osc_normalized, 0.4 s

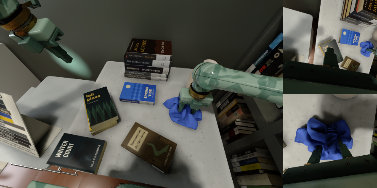R 498 -153 779, 0 0 -100, 1 -100 0, 50. L 493 307 1004, 29 -20 -93, -6 -98 19, 0. Base. Head 9 52. Camera 199 11 1236, 61 9 -78, 15 -99 0

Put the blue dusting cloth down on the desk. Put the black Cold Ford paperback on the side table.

[-0.003, 0.000, 0.071, 0.000, 0.000, 0.000, 0.10, 0.000, 0.000, 0.000, 0.000, 0.000, 0.000, 1.00, 0.000, 0.000, 0.000, 0.000, 0.000]
